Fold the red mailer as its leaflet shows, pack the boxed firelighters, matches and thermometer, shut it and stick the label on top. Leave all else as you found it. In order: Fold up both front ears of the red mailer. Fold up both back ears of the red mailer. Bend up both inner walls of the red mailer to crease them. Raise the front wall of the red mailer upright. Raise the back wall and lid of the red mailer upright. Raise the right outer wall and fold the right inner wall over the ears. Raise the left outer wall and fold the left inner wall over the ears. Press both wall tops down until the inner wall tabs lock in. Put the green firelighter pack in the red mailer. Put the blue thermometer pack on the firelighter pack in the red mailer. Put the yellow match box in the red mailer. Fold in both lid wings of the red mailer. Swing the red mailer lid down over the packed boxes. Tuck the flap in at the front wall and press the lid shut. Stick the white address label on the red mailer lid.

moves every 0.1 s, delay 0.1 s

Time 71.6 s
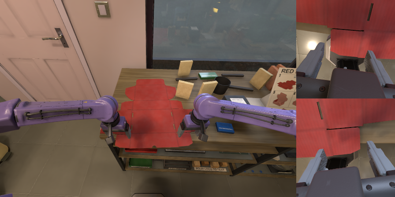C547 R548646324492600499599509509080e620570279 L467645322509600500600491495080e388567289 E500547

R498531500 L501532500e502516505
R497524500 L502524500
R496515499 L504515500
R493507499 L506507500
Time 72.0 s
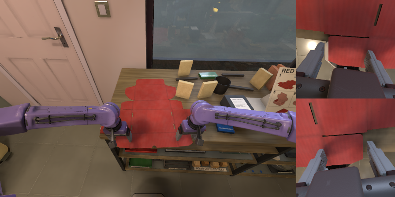C547 R548654323492600499599508509080e619572280 L467654322508600500600492495080e389570291 E500547

R492504499 L508503500
R491503499501500501500 L509503500501500499500
R493503500504501502500 L508502500504500498500
R494502500510501504500 L506501501510500498500
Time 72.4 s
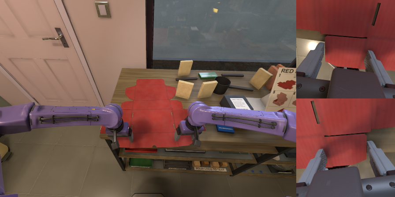C547 R546654324494600501599506509081e618572283 L469655322507600502600493495081e392570293 E500547

R495500500517501505500 L504499500517499497500
R494497500522502506500e518510476 L504495500522498496500e488502489
R494493499524504507500 L505491500524496496500e487504489
R492487499519506507500 L507484499519495495500
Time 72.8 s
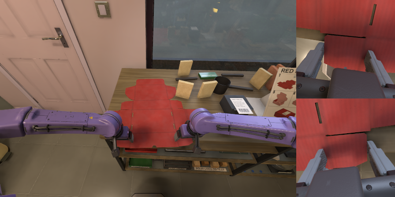C547 R546654324492597523599506508081e622574276 L469654322508597524600493497081e388571290 E500547

R489478498509506507500 L510477499510494495500
R484472498502504506500 L515472499502496495500
R478470499498502506500 L521471500499498495500
R473473499498501506489 L526473500499500495489
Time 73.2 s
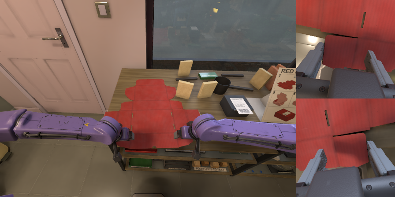C547 R543645324490594531599510502081e624573275 L472645322509594532599490502081e388567290 E500547

R469478499499500506500 L530478501499501494500
R468485500497499507481 L531485502497501493481
R469490501494498508500 L530489502493501492500e512500510
R470496500490498509486 L530496500490502490486e509507509
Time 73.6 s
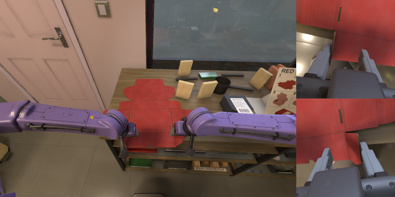C547 R533639323484595528599516502056e619569279 L482639322515594529599484502056e394564293 E500547

R469505499487497511500 L530504500488503489500e507515509
R472514499486496512488 L528514501487504487488
R475523500486496514500e493522510 L525523502486504486500
R480528500487496514500 L520529502487505485500
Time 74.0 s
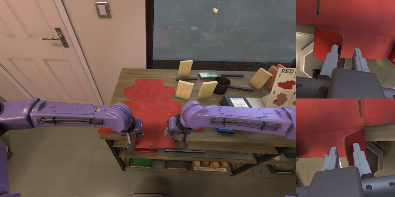C547 R525642323473595515596527502030e616570284 L490642322527595516596473502030e396568296 E500547

R485531500488496513500 L515531501488505486500
R483526501491496511500 L502526502491504489500
R474517502494498507500 L484516503495503493500
R464508504498500503500 L468508506498502497500
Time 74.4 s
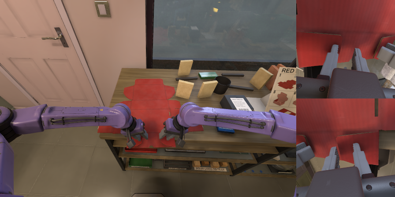C547 R518650324458591500591542502030e613578288 L493650323542591501591458501030e393578295 E500547

R456505504499502501500e469504527 L457507507500502499500e483502485
R462498505502503498500e472497523 L460500507502501502500e477499478
R477485503505504495500e481488514 L471488505506499506500e483492484
R494469502509504491500e490473506 L482472503509496510500e491483491
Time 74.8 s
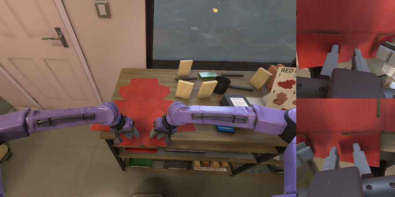C547 R506650324460592502592540500030e604576295 L481649325541591502591459499030e386577288 E500547

R507453500512504488500e496462500 L488455500512495513500e497471495
R519451507510503488500e501463495 L482451507510496513500e497470494
R532460523505501489500e508474490 L469459523505499511500e495478492
R543476543499499491500e511489490 L456476543499502509500e496490494
